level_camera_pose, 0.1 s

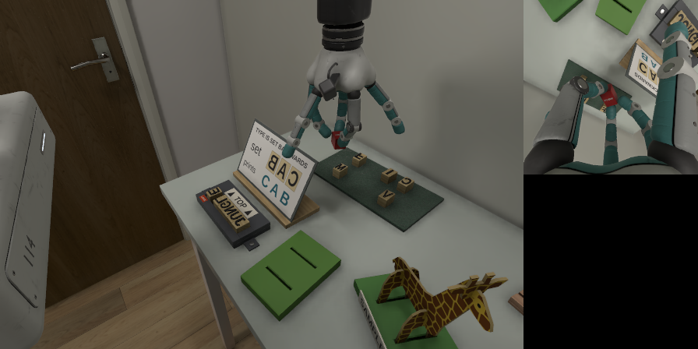R 114 295 487, 2 100 -4, -26 4 97, 27, tips 0 -21 146, 102 -33 138, 12 16 145, -13 20 147, -100 -32 140. Base. Camera 482, -4 61 79, 100 7 0
R528574372502600496474504597027t500500500i500500500m500500500r500500500l500500500 B500500500

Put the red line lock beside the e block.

R514572375500600493497507600013t500504499r502496498l499500500
